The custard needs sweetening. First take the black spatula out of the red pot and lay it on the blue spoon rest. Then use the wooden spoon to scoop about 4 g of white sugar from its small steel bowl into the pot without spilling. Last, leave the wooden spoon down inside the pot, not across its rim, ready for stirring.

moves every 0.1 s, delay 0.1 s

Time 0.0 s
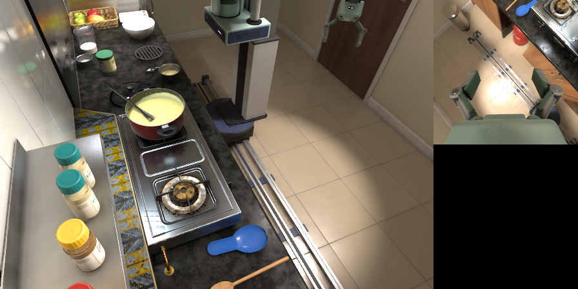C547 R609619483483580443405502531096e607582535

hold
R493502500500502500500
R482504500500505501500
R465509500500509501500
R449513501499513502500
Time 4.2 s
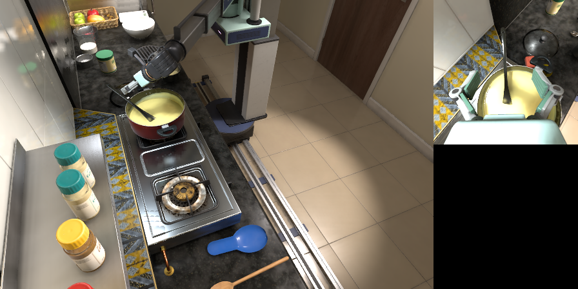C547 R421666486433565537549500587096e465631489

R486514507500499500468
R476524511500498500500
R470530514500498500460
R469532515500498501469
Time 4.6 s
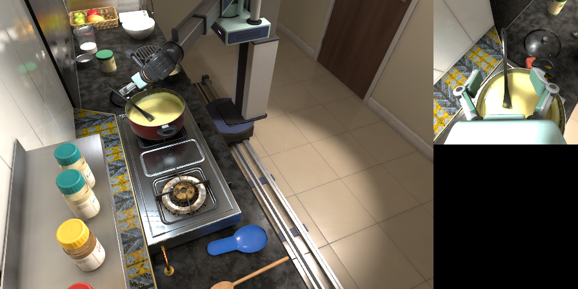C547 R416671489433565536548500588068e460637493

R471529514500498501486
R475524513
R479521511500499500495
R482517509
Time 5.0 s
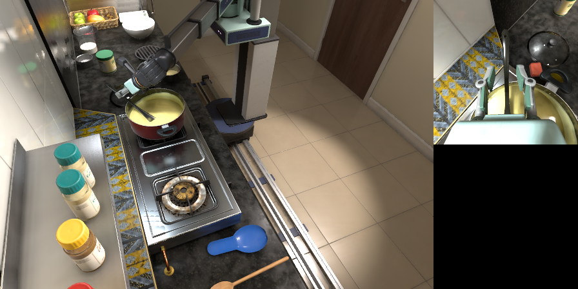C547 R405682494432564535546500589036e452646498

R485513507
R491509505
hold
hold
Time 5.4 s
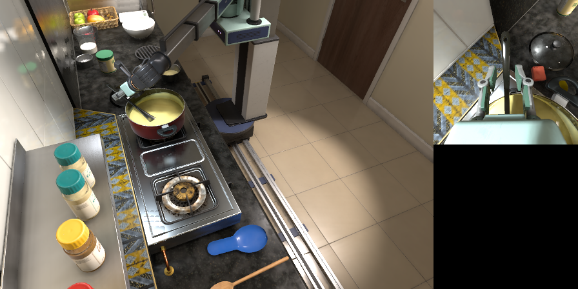C547 R401685496432564535546500589036e449649500

R500500500500500500464
hold
hold
hold
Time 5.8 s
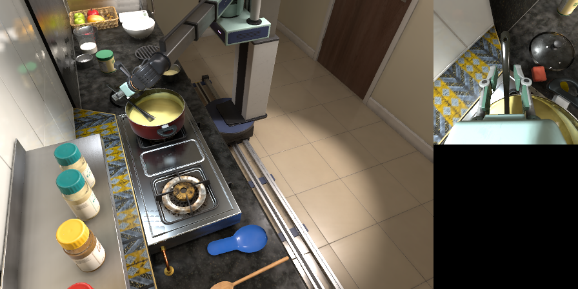C547 R401685496432564535546500589013e449649500

hold
hold
hold
hold
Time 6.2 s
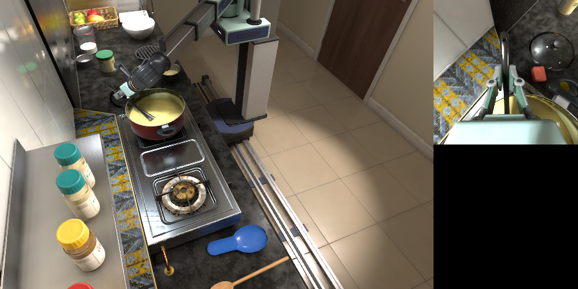C547 R401685496432564535546500589012e449649500

hold
R494494503
R488488506501500501500
R482482509
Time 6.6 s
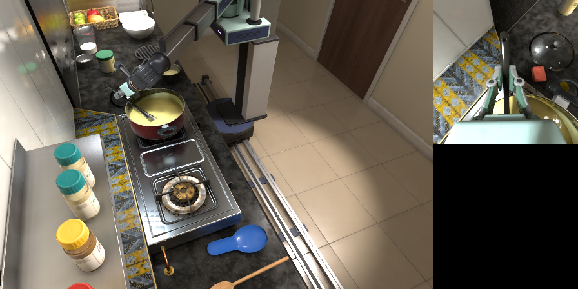C547 R401684496431564535546500589012e448648500

R480479511
R479478511
R479479511
R481484510497501495500
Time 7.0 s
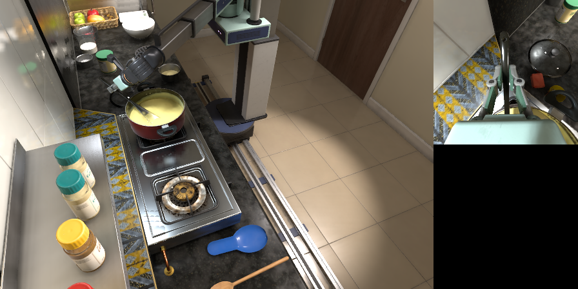C547 R394678500431563535546500589012e442642503

R483492509495501489500
R488499506492500484500
R493504504490500481500
R498508502489500480500
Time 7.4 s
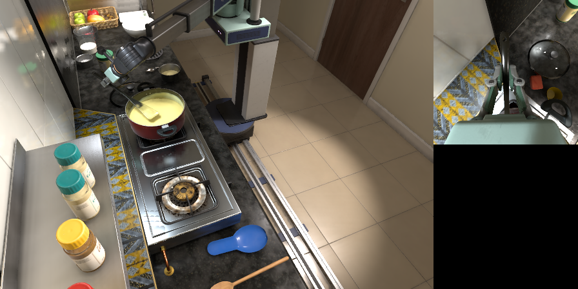C547 R388675503440573532546499589012e432634508

R501509500489500480500
R503508498491500482500
R504507497492500485500
hold
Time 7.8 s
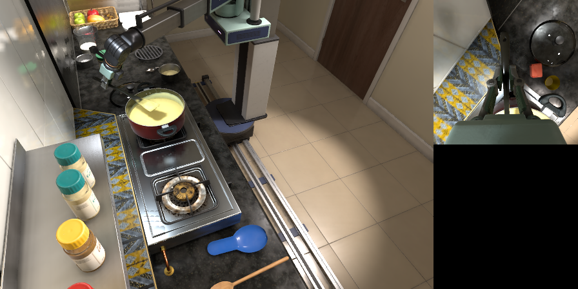C547 R389678503458588522546500589012e424630512

hold
hold
hold
hold
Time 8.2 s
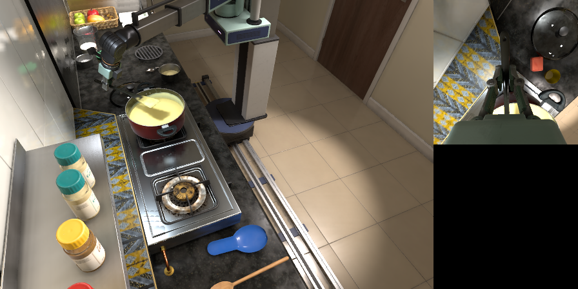C547 R389679502463591519546500589012e422629513

B500505500
B500514500
B500524500
B500533500
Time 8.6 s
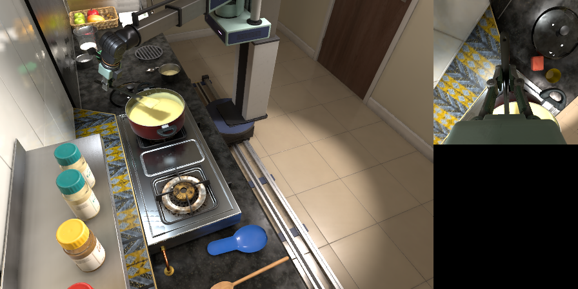C547 R390679499463591519546500589012e424629508

B501542500
B501549500
R500501499 B500556500
B500561499
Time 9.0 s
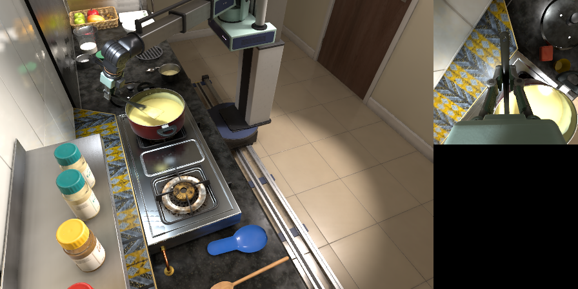C547 R397679481463591519546500589012e432630489

B501565499
R500501499500500499500 B501567500
R500500500 B500568500
B500568500
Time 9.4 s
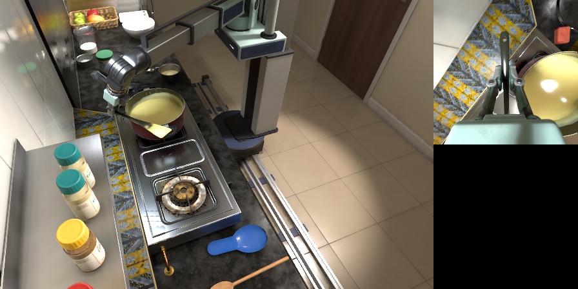C547 R408679455463591520546500589012e442629462

B500567500
B500563499
B501558499
B501553500
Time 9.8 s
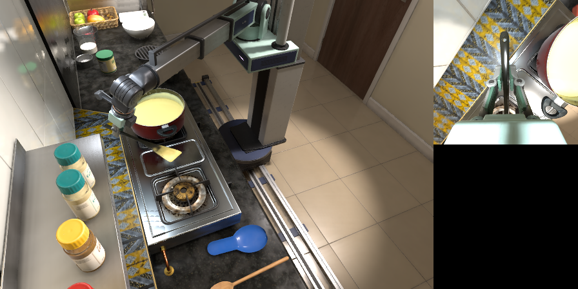C547 R418679429463591520546499589012e452629436

B500546500
B500538500
B500529500
B500520500
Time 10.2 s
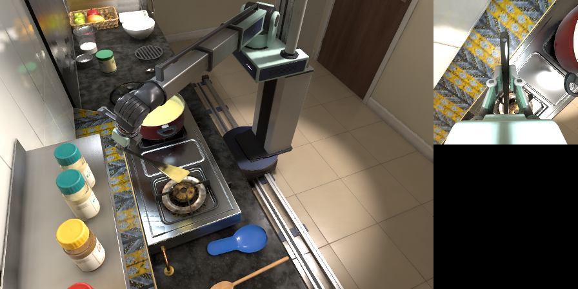C547 R425679411463591520546499589012e458629420

B500510500
hold
hold
hold
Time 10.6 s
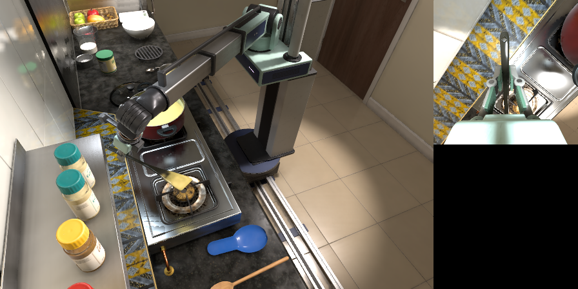C547 R426679408463591520546499589012e459629418

hold
hold
R501500499
R508500492500497500500
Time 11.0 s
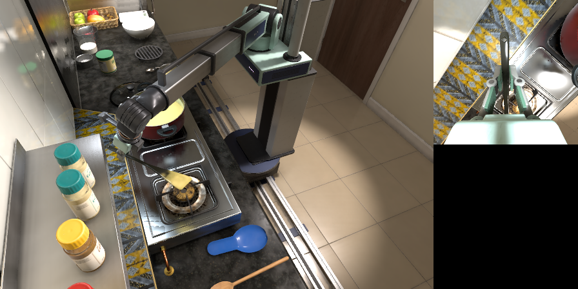C547 R426679408463591520546500589012e459629418

R517499484500494500500
R531498471500490500500
R541498461499487500500
R548498454499485500500
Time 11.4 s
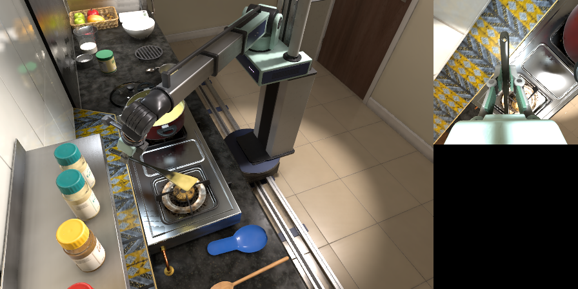C547 R433678401462591517539499592012e468629413

R550499452499484500500
R551499452500483500500
R551502452500482500500
R550510453500482500500
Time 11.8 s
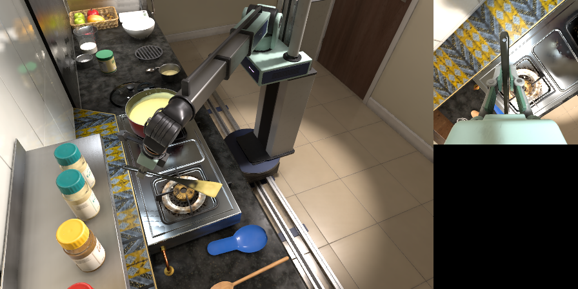C547 R450678385459591509521500598012e484629402

R548521455500483499500
R543534459499484499500
R538544463499486499500
R535551467499487500500
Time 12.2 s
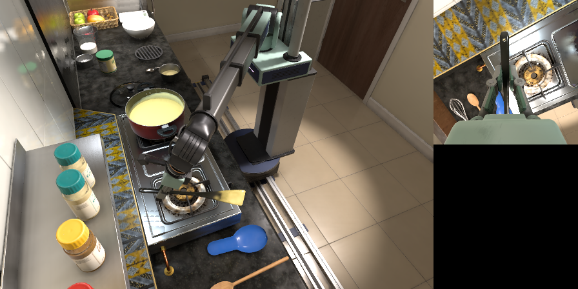C547 R466686370459591501501500600012e498637393

R533555469500488500500
R531557471500488500500
R528558473500488500500
R526559476500489499500
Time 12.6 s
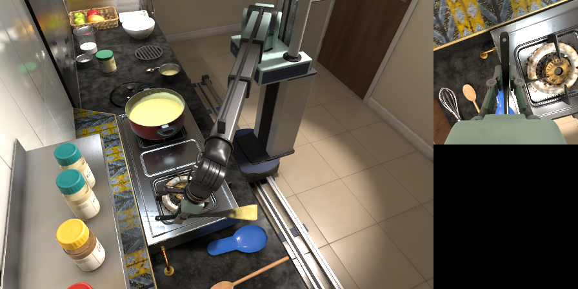C547 R477705359459591495487500599012e507655386

R524557478499490499500
R519547483499491499500
R514535488
R507519493500496500500
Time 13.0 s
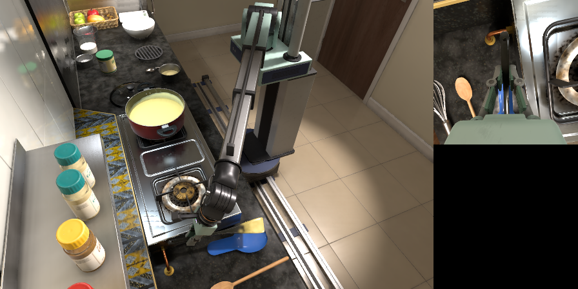C547 R485723352460591490476500597012e513670382

hold
R501502499
hold
hold
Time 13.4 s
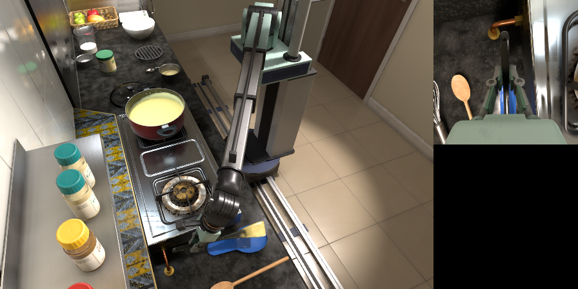C547 R486726351460591489473500596012e514672382

hold
R500507500
R499516500500500499500
R499526500
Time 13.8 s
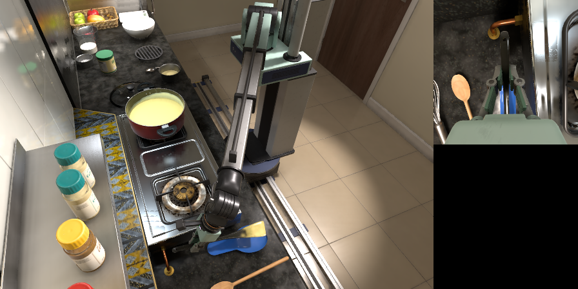C547 R486727351460591489473500596012e514674382

R498531500501501498500
R499529500
R499524500
R500517500
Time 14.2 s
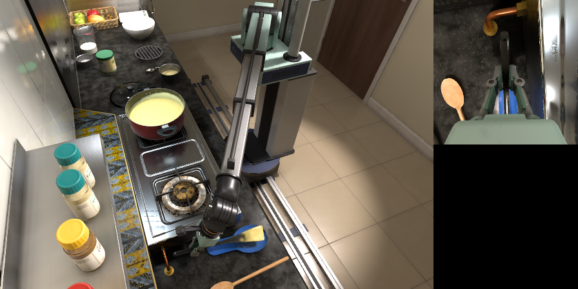C547 R485738351461592490474500597012e512682381

R500512501500500500526
R500508501
hold
hold
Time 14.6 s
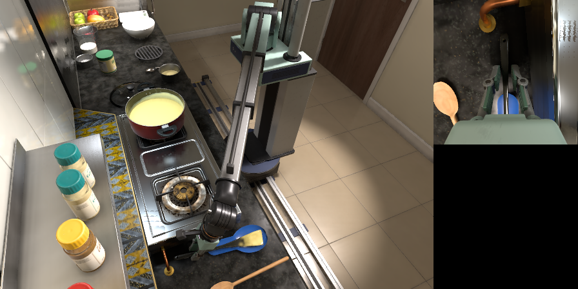C547 R485741351461592490474500597039e512685381

hold
hold
R500490500
R501479499
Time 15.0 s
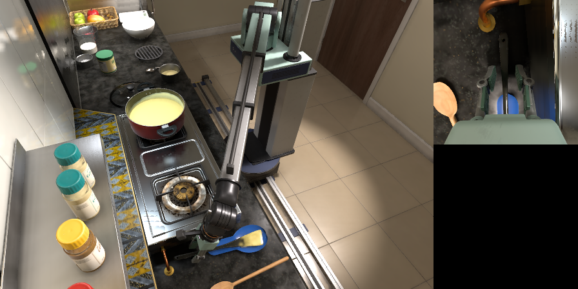C547 R485741351461592490474500597038e512685381

R506464497499499502503
R514455494498498505504
R527454488497497509500
R539459482495496513500
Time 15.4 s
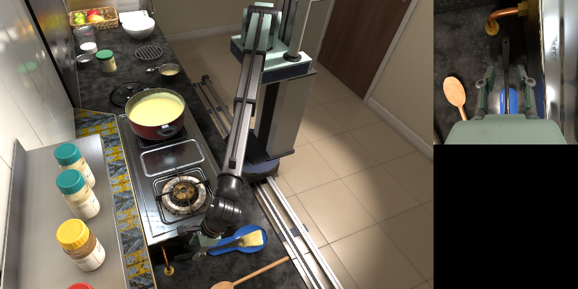C547 R488729350459590488473500596042e518673381

R549467478494494516500
R553474476493494518500
R556485475493494519500
R557496474493494519500
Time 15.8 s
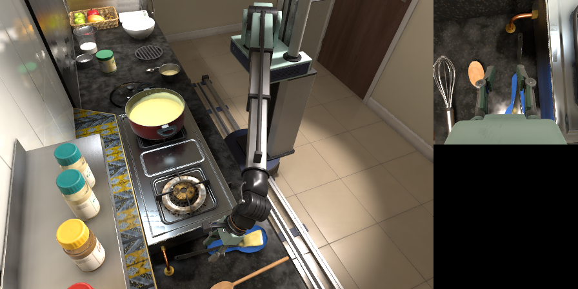C547 R504718343444580479467501594042e541671379

R556507475494494518500
R552512477494494516500
R542513482495495513500
R530511487496497509500
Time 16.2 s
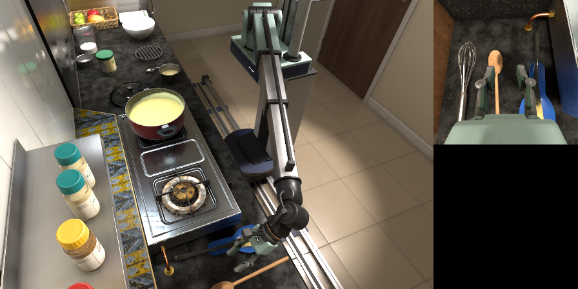C547 R523720335431565469460501592042e564681376

R517506492498498505500
hold
hold
hold
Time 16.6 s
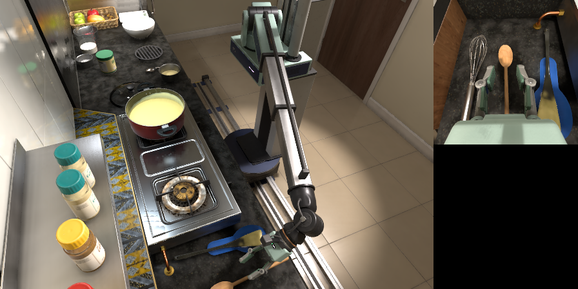C547 R529722332428560466458500591042e569684376

hold
R498509500500500500497
R496518499
R493529497
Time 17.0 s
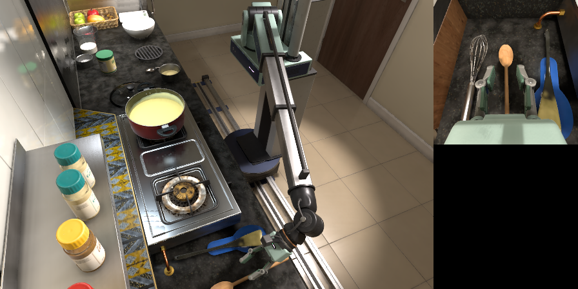C547 R528723332428560466458500591041e568686376

R492534496500501500488
R492533496
R494529498
R497522499
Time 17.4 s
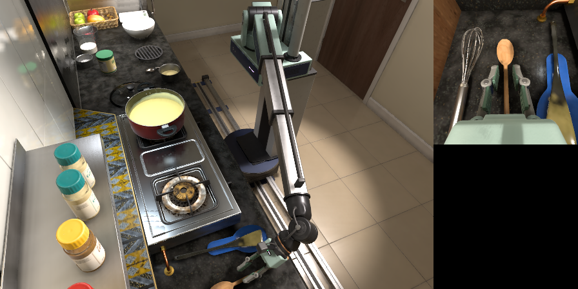C547 R526734331427560467459500591027e566696374

R499518499
R500515500
R500513500
R500508500
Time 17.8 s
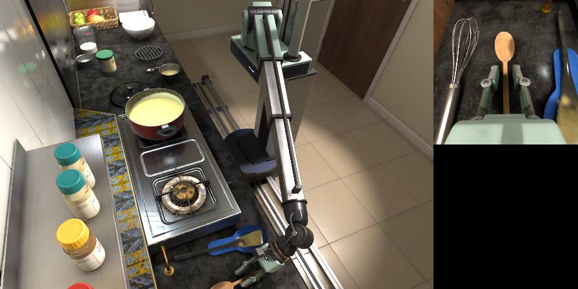C547 R525741330427560467459500591027e566701374

R500504500
hold
R500501500500500500473
hold
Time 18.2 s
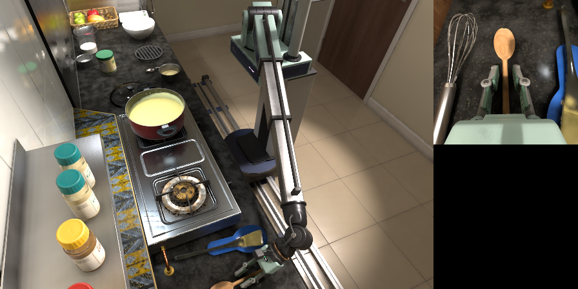C547 R525742330427560467459500591027e566702374

hold
hold
hold
hold
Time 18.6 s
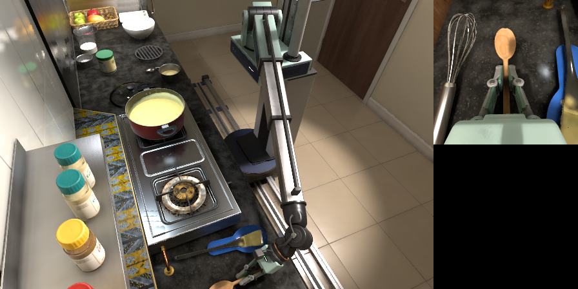C547 R525742331427560467459500591010e566702374

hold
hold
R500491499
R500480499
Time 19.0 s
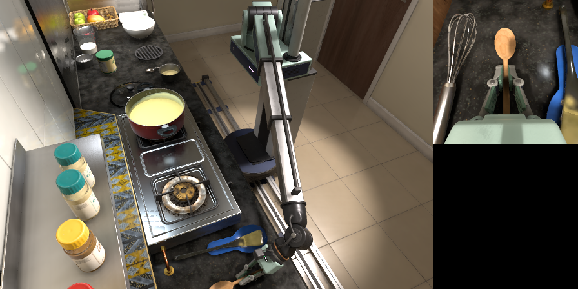C547 R525742331427560467459500591010e566702374

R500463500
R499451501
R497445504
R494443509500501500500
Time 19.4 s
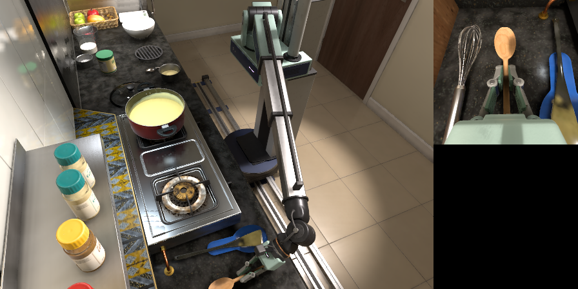C547 R525730330427560467458500591011e566688374

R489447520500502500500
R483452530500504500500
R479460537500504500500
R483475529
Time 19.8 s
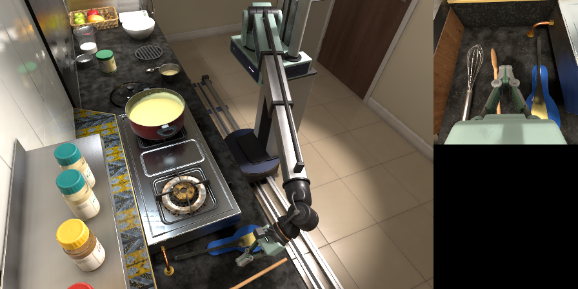C547 R521712337427560469461500592000e562673381

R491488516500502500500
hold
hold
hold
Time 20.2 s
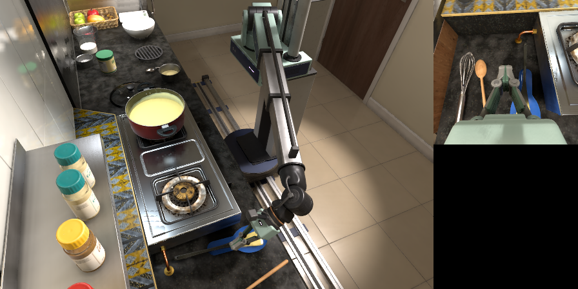C547 R518707343426561470463500593000e560670385

hold
R508504500499499501510
R517508500498498503511
R531514500497496506500
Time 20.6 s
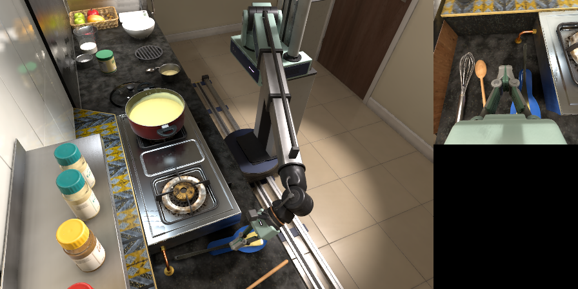C547 R519708343426560470463501593000e562672385

R541519500496494509520
R549523500495493510500
R552526500495493511507
R554525500494493511500
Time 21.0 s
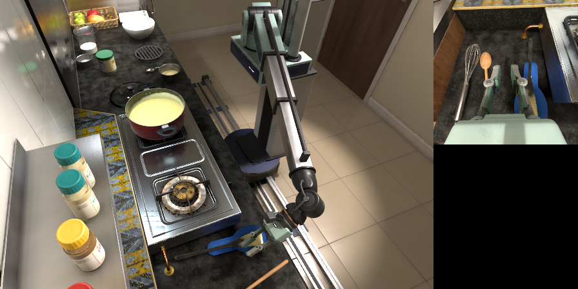C547 R533714343423551462457501590023e577683390

R555526500494493511507
R553524500494493511500
R549523500495494510500
R539519500496495508503
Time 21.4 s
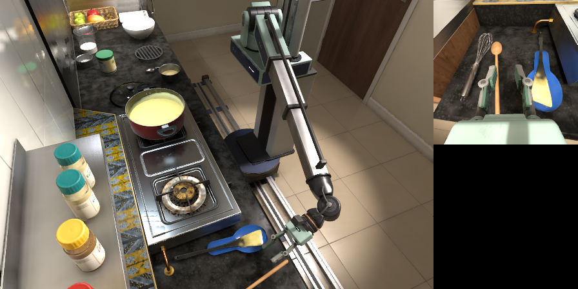C547 R551723343420538453449501586035e594697395

R528514500498497506500
R516507500499498503500
hold
hold
